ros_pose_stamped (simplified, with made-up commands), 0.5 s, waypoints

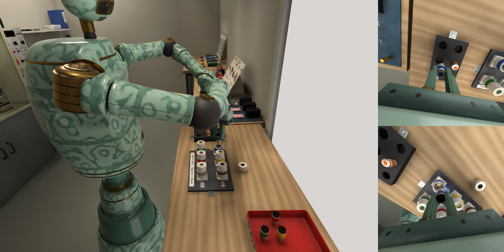R 470 -23 111, 1 0 -100, 67 -75 1, 20. L 475 183 100, 0 0 -100, -21 -98 0, 19. Base. Camera 234 -763 563, 13 88 -46, 98 -18 -6
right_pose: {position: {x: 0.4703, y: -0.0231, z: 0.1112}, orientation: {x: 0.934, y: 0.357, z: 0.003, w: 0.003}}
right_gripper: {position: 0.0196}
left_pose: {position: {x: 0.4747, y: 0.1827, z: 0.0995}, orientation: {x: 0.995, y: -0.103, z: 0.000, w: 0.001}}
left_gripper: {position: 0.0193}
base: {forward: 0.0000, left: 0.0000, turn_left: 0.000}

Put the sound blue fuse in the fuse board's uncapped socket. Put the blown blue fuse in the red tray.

right_pose: {position: {x: 0.4732, y: -0.1259, z: 0.1338}, orientation: {x: 0.949, y: 0.316, z: 0.002, w: 0.001}}
right_gripper: {position: 0.0000}
left_pose: {position: {x: 0.4728, y: 0.0771, z: 0.1343}, orientation: {x: 0.995, y: -0.104, z: -0.001, w: 0.000}}
left_gripper: {position: 0.0000}
base: {forward: 0.0000, left: 0.0001, turn_left: 0.000}
